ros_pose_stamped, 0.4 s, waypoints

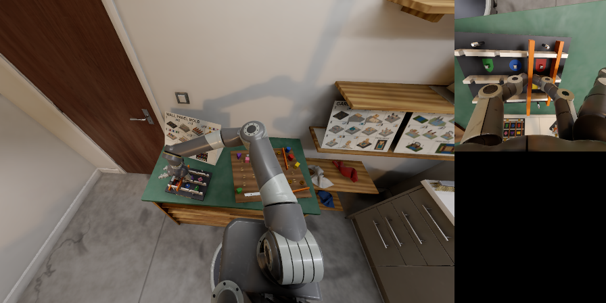R 424 490 934, 1 9 -100, 15 98 9, 1, tips 0 -14 175, 30 126 156, 0 10 177, -30 126 156. Base. Camera 14 164 1793, 60 6 -79, 9 -100 0
pose: {position: {x: 0.4242, y: 0.4902, z: 0.9337}, orientation: {x: 0.077, y: 0.996, z: 0.047, w: 0.002}}
gripper: {position: 0.0013}
thumb: {thumb_x: 0.0000, thumb_y: -0.0144, thumb_z: 0.1749}
index: {index_x: 0.0303, index_y: 0.1258, index_z: 0.1559}
middle: {middle_x: 0.0000, middle_y: 0.0101, middle_z: 0.1771}
ring: {ring_x: -0.0303, ring_y: 0.1258, ring_z: 0.1560}
base: {forward: 0.0000, left: 0.0000, turn_left: 0.000}

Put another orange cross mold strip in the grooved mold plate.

pose: {position: {x: 0.4255, y: 0.4905, z: 0.9277}, orientation: {x: 0.077, y: 0.996, z: 0.048, w: 0.006}}
gripper: {position: 0.0000}
thumb: {thumb_x: 0.0000, thumb_y: 0.0061, thumb_z: 0.1649}
index: {index_x: 0.0303, index_y: 0.1261, index_z: 0.1556}
middle: {middle_x: 0.0000, middle_y: -0.0224, middle_z: 0.1582}
ring: {ring_x: -0.0303, ring_y: 0.1260, ring_z: 0.1557}
base: {forward: 0.0001, left: 0.0000, turn_left: 0.000}
